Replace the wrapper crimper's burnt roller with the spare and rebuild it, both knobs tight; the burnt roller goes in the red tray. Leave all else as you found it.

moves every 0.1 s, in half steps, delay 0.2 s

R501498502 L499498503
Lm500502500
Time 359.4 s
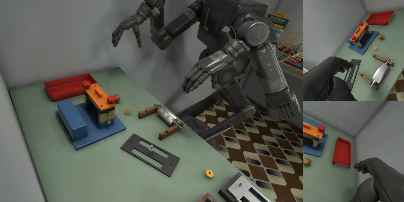C537 R483581469500600500403500474096t515488623i521606624m504606625r487607622l472604602e527588527 L554581395500600500597500526096t515512623i521394624m504394625r487393622l472396602e631586388

Li498500500m500519499r500511501l500502501
R499498503 Li496500500m500544485r500542494l502524507
Li495500500m502555462r502564467l506554496
Lm502542456r503551448l507561468
Li498500500m502518469r502524456l504538454
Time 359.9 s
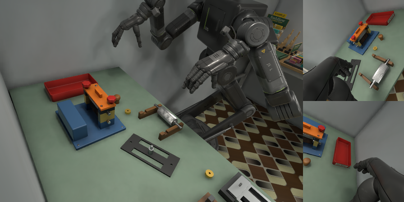C537 R483581469500600500403500474096t515488623i521606624m504606625r487607622l472604602e527588527 L554581395500600500597500526086t515512623i518395624m504427618r487422620l473410608e631586388

Lr501504479l502512463
Lm500501494l500500484
Lm500500495r500499495l501500494
Rm500498500
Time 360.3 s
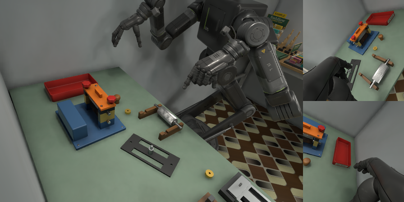C537 R483581469500600500403500474096t515488623i521606624m504606625r487607622l472604602e527588527 L554581395500600500597500526072t515512623i516395624m506456579r490461571l478461563e631586388

Ri498500500m500481499r500489501l500498501 Lr500500498
Ri496500500m500456485r500458494l502476507 Lr500500499
Ri495500500m502445462r502437467l506446496
Rm502458456r503449447l507439468
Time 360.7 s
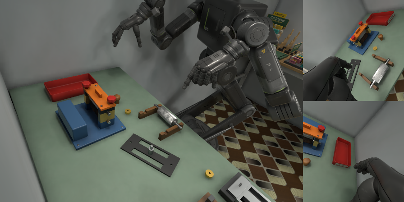C537 R483581469500600500403500474096t515488623i520606624m504594625r487600622l472602603e527588527 L554581395500600500597500526072t515512623i516395624m506456574r490460567l479461559e631586388

Ri498500500m502482469r502476456l505461455
Rr501496479l501489465
Rm500499494l500501483
Rm500500495r500500498
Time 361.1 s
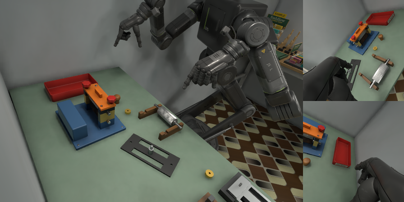C537 R483581469500600500403500474071t515488623i516604624m506544580r490540572l479538570e527588527 L554581395500600500597500526072t515512623i516395624m506456574r490460566l479461559e631586388

Rr500501496l501500497 B501503502
B505511506
Rr500500498 B509521511
Rr500500499 B513531517
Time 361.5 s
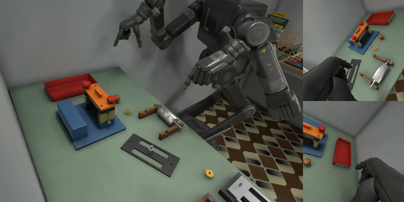C537 R483581468500600500403500474072t515488623i516605624m506544575r490540568l479539560e527588527 L554580395500600500597500526072t515512623i516395624m506456574r490460566l479461559e631586388

B517540522
B520548526
B522553528
B523556530
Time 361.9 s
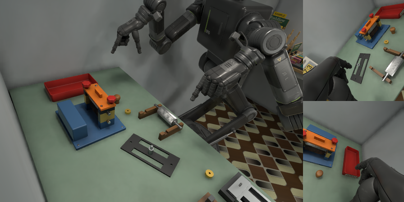C537 R483581446500600500405500469072t515488623i516605624m506544574r490540566l479539560e524588509 L559580376500600500595500531072t515512623i516395624m506456574r490460566l479461559e636586376

B523556531
B522555530
B521551528
B519545525
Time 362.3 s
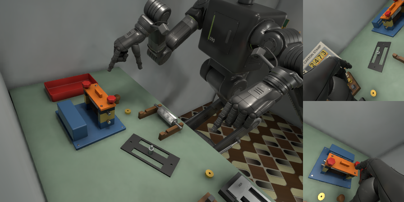C537 R487581408500600500408500460072t515488623i516605624m506544574r490540566l479539560e522588476 L568581346500600500592500540072t515512623i516395624m506456574r490460566l479461559e644586354

B516537521
B512529516
B508519510
hold
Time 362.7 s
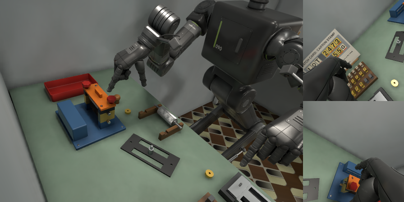C537 R492581380500600501411500454072t515488623i516605624m506544574r490540566l479539560e522588449 L577581323500600501589500546072t515512623i516395624m506456574r490460566l479461559e654586335

hold
hold
hold
hold
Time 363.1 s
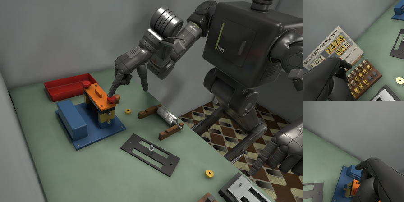C537 R493581376500600500412500453072t515488623i516605624m506544574r490540566l479539560e522588442 L579580320500600500588500547072t515512623i516395624m506456574r490460566l479461559e656586331

hold
hold
hold
hold
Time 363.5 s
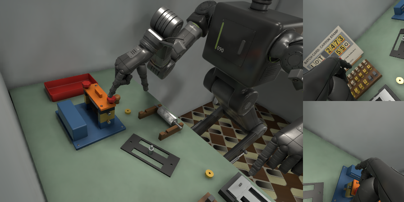C537 R493581375500600500412500453072t515488623i516605624m506544574r490540566l479539560e522588442 L579581320500600500588500547072t515512623i516395624m506456574r490460566l479461559e656586331

hold
hold
hold
Re482492510
Re463482521
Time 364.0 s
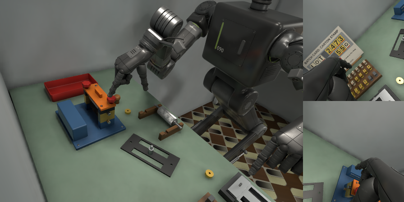C537 R493581376500600500412500453072t515488623i516605624m506544574r490540566l479539560e522588442 L579581320500600500588500547072t515512623i516395624m506456574r490460566l479461559e656586331

Re453474527
Re458472527
hold
hold
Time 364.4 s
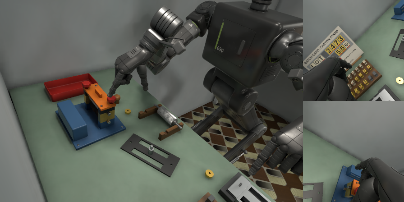C537 R493581376500600500412500453072t515488623i516605624m506544574r490540566l479539560e516585446 L579581320500600500588500547072t515512623i516395624m506456574r490460566l479461559e656586331

hold
R483498514500496500500t500505501i500495501e479492519 L485498513500504500500t500495501i500505501e506480488
R464496529500494500500t500511501i500489501e459484543 L463496528500510500500t500489501i500511501e511454473
R441496548500490500500t500512501i500489501e442472571 L439496545500516500500t500488501i500511501e497434456
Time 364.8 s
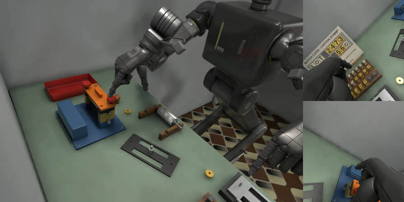C537 R493581376500600500412500452072t515488623i516605624m506544574r490540566l479539560e513583448 L579581320500600500588500547072t515512623i516395624m506456574r490460566l479461559e656586331

R428498557499486498500t500513500i500488500e438464589 L423496553500520500500t500487500i500512500e472438452
R424498559499486498500t500512500i500487500e443462593 L421496554500522500500t500488500i500513500e457442452
R429500556499486498500t500513500i500487500e458472580 L428496550499520503500t500487500i500513500e449450457
R434502553500486500500t500504500i500496500e473486567 L429496549499520503500t500496500i500504500e439468464
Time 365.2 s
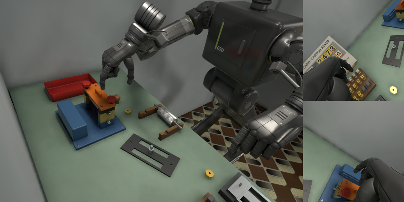C537 R480581385500600501416500446049t515503624i516590625m506544574r490540566l479539560e503578461 L566581329501600500593499536049t515497624i516410625m506456574r490460566l479461559e654574323

R433502554498486501500t500513499i500489499m500500498r500500498l500500498 L429498549501520502500t500487499i500511499m500500498r500500498l500499499e415502476
R429504556498488501500t500502500i500497500m501500500r500500499l500500499 L424496552501522502500t500498500i500503500m501500500r500500499l500499500
R426514558499488498500t500503500i500496500r500500501 L417498559501522502500t500497500i500504500m500500501r500499500
R424520559500486500500t500504500i500495500m500500501r500500501 L411496564501524502500t500496500i500505500m500500501r500500501l500500501
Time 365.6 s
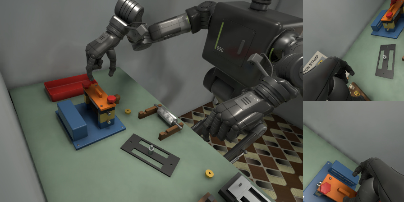C537 R466581396500600500422500438031t515515624i516577625m506544573r490540565l479539559e496574476 L552581338501600500597499523030t515485624i516422625m506456573r490460565l479461559e641568316

R439526549500488500500t501517497i501482497m500500498r500501498l500500499 L409498565498526501500t501483497i501518497m500500497r500500498l500500498
R461530534498492501500t500501500i500501500m499500500r500501500l500500501 L408498568498526501500t500499500i499500500m500500499r500501500l500501500
R484522516i499506501 L410498567498526501500i499494501m500500501l500500501
R496508508r500500501 L409500565501526502500m500500502r500500501
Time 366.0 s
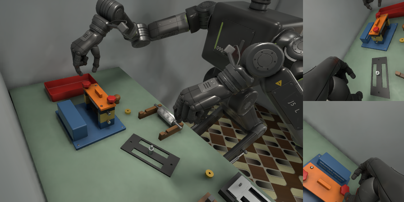C537 R453586406501600500427501431015t516525623i516566624m506544573r490540565l479539558e495575486 L533581351501600500600499505015t516475623i516434624m506456573r490460565l479461558e615576317

L409502565501526502500
L409502562499526503500
L409502565499526503500
L409504562501526502500
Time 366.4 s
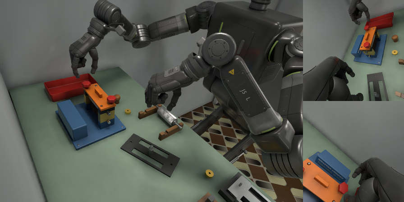C537 R451589407500600500428500431028t515517624i515576625m506544574r490541566l479539560e496576489 L514581364501600500599499487028t515483624i515424625m506456574r490460566l478461560e593578324

L408506563501526502500
L408508563501526502500
L414514562499524503500
L419518556499522503500
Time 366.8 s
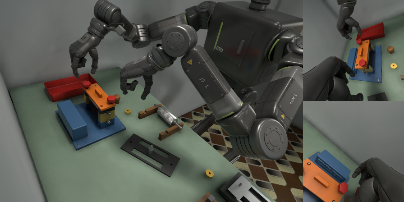C537 R451589407500600500428500431028t515517624i515576625m506544574r490541566l479539560e496576489 L495583377501600500595499469028t515483624i515424625m506456574r490460566l478461560e576576333

L437520543501518502500
L457522529501512502500
L479518515
L493508505
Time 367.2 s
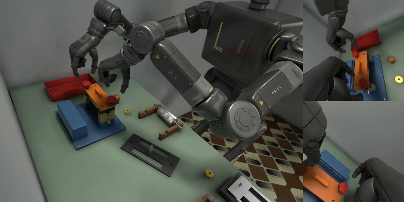C537 R451589407500600500428500431028t515517624i515576625m506544574r490541566l479539560e496576489 L480587388501600500589499455028t515483624i515424625m506456574r490460566l478461560e563573344

L502500499501500502500
hold
hold
hold
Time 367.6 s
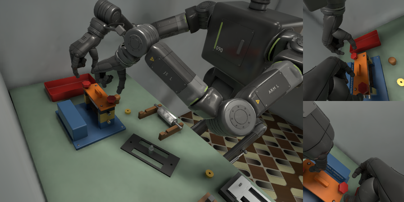C537 R451589407500600500428500431028t515517624i515576625m506544574r490541566l479539560e496576489 L478589389501600500588499453028t515483624i515424625m506456574r490460566l478461560e562573347

hold
R504496499 L503494498
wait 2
R502496499
hold
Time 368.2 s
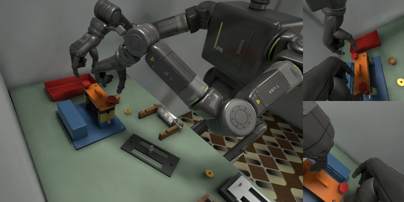C537 R451588407500600500428500431028t515517624i515576625m506544574r490541566l479539560e496576489 L478588389500600500589500454028t515483624i515424625m506456574r490460566l478461560e562573347

hold
R504506499 L504506499
R504514499 L503516498
R502524499 L503526498
R502530499 L502530499
R502534499 L502532499
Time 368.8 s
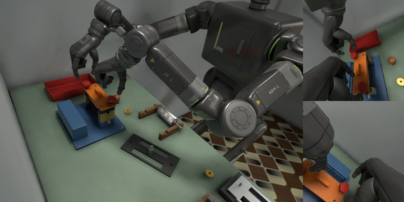C537 R451590407500600500428500431028t515517624i515576625m506544574r490541566l479539560e496577489 L478590389501600500589499454028t515483624i515424625m506456574r490460566l478461560e562574346

R503530501 L502530499
R503522501 L502524499
R503516501 L503518501
R503508501503500501500 L503508501
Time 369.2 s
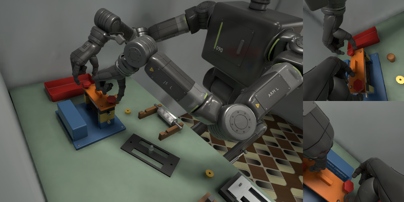C537 R451597407500600500428500431028t515517624i515576625m506544574r490541566l479539560e498580490 L478596388501600500589500453028t515483624i515424625m506456574r490460566l478461560e564577347

hold
hold
hold
Rt500506500i500494500 Lt500494500i500506500
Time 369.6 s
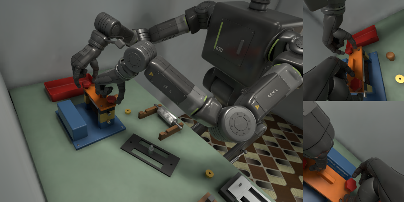C537 R451599407500600501428501431028t515517624i515576625m506544574r490541566l479539560e498581490 L478599388500600500589500454028t515483624i515424625m506456574r490460566l478461560e565579347

Rt500512500i500488500 Lt500488500i500512500
Rt500512500i500488500 Lt500488500i501513500
Rt500511500i501487500 Lt500489500i501513500
Rt500505499i501490498 Lt500494498i501509497
Rt502523492i504474490m500500498r500500498l500500498 Lt502476492i504526490m500500497r500499498l501500498
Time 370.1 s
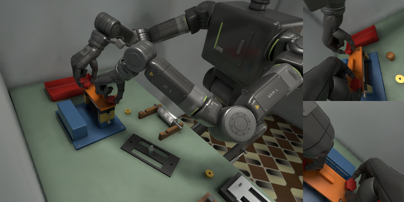C537 R451599407500600501428501431015t515526624i515569626m506544574r490541566l479539560e498581490 L478599388500600500589500454016t515475625i515432626m506456574r490460566l478461560e565579347

Rt505539481i508460478m500500497r500500497l501500497 Lt505460481i508539478r500500497
Rt506544477i509456474 L504498499t506456478i509542476m500500497r500500497l501500497
R503498501498496501500t506545477i510455475m500500497r500500497l501501497 L504498499499496503500t505455477i509543475m500500497r500500497
R503498501497488499500m500500497r500500497 L504498499499488503500m500500497r500500497l501500498
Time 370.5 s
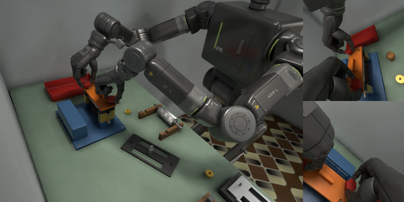C537 R451599407500600501428501431013t515527624i515566626m506544572r490541564l479539558e498581490 L478599389501600500589500454013t515474624i515435625m506456572r490460564l479461558e565579347

R500498500497482499500i510454474m500500497l500500498 L503498501501482502500t505457478i509545475m500500497r500500497l500500498
R498498501500480500500t505542478m500500497r500500497l500500498 L501498502501480502500i509546474m500500497r500500497l500500498
R500498500500480500500 L502498503500480500500
R500498500500480500500m500500497r500501497l500501498 L502498503500480500500t508458478m500500497r500499497l500499498
